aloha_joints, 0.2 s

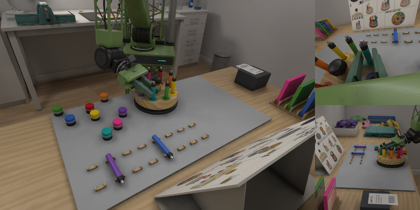R joints 8 41 128 114 67 11, 809 101 89, 56 77 -31, 81 -59 0, 25. Torso joints 575. Base. Camera 1386 93 442, -82 3 -57, -1 100 6
[0.138, 0.713, 2.235, 1.995, 1.172, 0.186, 0.24, 0.575, 0.000, 0.000, 0.000]

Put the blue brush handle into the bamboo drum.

[0.151, 0.681, 2.239, 1.971, 1.162, 0.215, 0.24, 0.575, 0.000, 0.000, 0.000]
